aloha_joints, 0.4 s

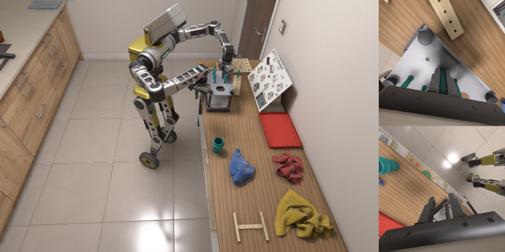R joints 102 39 -92 103 -79 94 162, 429 -142 228, 0 0 -100, -99 13 0, 33. L joints 101 40 -98 94 98 -88 -70, 475 179 192, 0 0 -100, 84 -54 0, 11. Torso joints 469. Base. Camera 825 -1172 1238, -27 60 -76, 90 44 3
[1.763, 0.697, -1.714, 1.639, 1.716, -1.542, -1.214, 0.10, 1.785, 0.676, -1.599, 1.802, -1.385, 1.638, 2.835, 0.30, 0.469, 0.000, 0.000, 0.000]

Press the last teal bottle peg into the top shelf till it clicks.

[1.762, 0.695, -1.713, 1.638, 1.714, -1.542, -1.213, 0.21, 1.786, 0.676, -1.599, 1.801, -1.384, 1.639, 2.835, 0.30, 0.468, 0.000, 0.000, 0.000]
